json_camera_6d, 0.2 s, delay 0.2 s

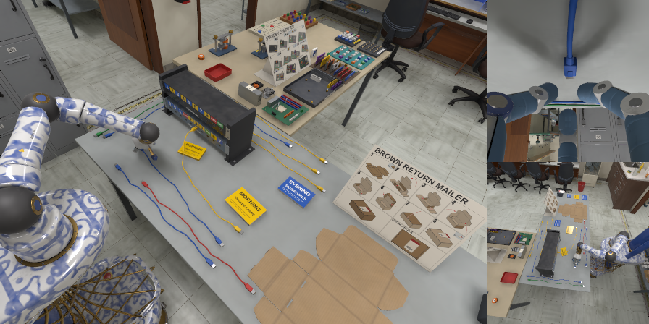R -473 -89 1186, -48 9 87, -88 -4 -48, 23, tips 0 -19 147, 17 10 146, -17 10 147. Base. Camera 944, 8 -64 -77
{"arm": {"position": [-0.473, -0.089, 1.186], "rotation": [0.004, 0.995, -0.096, -0.875, -0.043, -0.482], "gripper": 0.023, "thumb": [0.000, -0.019, 0.147], "index": [0.017, 0.010, 0.146], "middle": [-0.017, 0.010, 0.147]}, "base": [0.000, 0.000, 0.000]}

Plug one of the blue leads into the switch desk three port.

{"arm": {"position": [-0.478, -0.087, 1.192], "rotation": [0.007, 0.995, -0.096, -0.875, -0.040, -0.483], "gripper": 0.022, "thumb": [0.000, -0.019, 0.147], "index": [0.017, 0.009, 0.146], "middle": [-0.016, 0.009, 0.147]}, "base": [0.000, 0.000, 0.000]}
